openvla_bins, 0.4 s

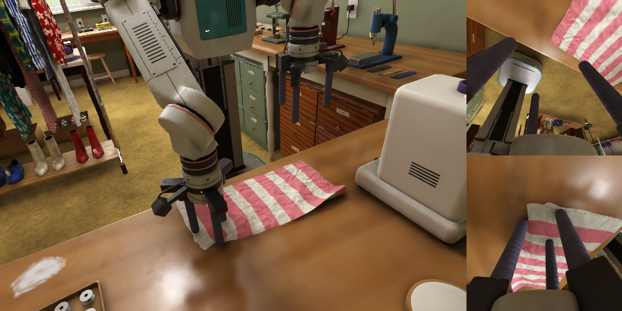R -43 148 574, 9 84 53, -99 4 10, 55. L 170 -121 704, 9 84 54, -40 53 -75, 114. Camera 1202, -10 -84 -54

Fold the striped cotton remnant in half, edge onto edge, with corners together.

107 80 109 127 114 119 194 128 128 128 128 128 128 251
